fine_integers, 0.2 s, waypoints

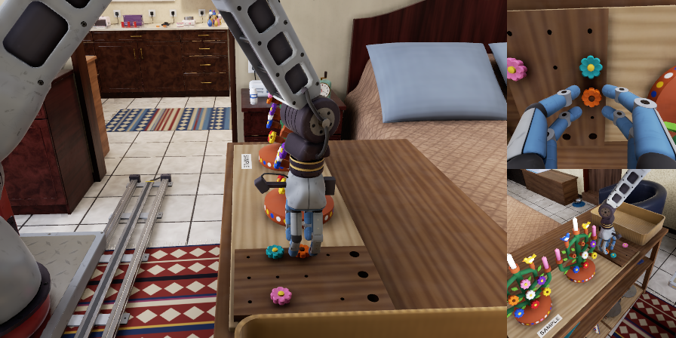R 763 200 60, -1 0 -100, 0 100 0, 32, tips 19 -24 147, 18 24 147, -18 24 147, -18 -23 147. Base. Camera 652 -433 512, 3 90 -42, 100 -4 -1
76284,19984,6040,-51,-31327,-4,3152,1870,-2387,14657,1842,2365,14675,-1842,2374,14674,-1842,-2350,14675,0,0,0

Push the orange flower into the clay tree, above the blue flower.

76289,19983,4640,24,-31367,3,3179,1867,-2393,14654,1842,2414,14693,-1842,2384,14669,-1842,-2359,14669,3,10,0
